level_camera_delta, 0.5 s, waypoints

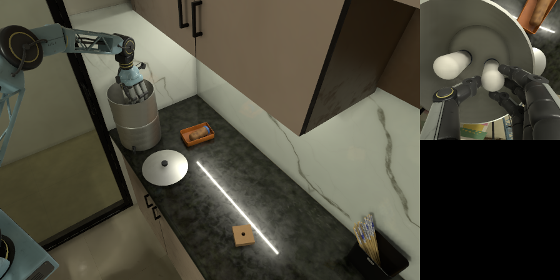R -360 840 1096, 0 100 0, 76 0 -65, 42, tips 0 -28 176, 30 25 178, 0 37 178, -30 8 173. Camera 1141, 1 72 70, 100 -1 0

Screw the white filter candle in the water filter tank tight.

R504500502500601500485t500531486i500483494m500479495r500499499
